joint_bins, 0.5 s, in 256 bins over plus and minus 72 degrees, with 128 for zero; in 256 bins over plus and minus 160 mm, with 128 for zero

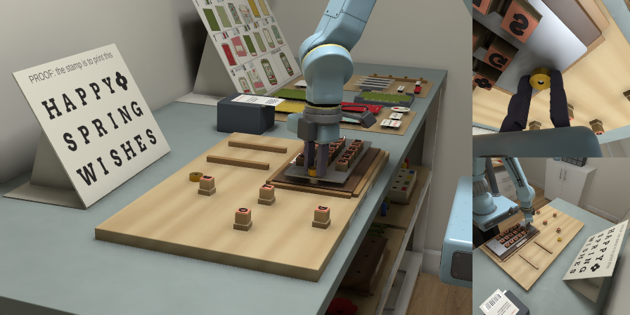R joints 4 28 19 133 -29 26 -26, 417 78 882, 0 1 -100, -81 59 0, 23. Torso joints 507. Camera 135 1245 1287, 34 -89 -31, -93 -36 2

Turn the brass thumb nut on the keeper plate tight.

103 128 99 124 164 127 207 66 128
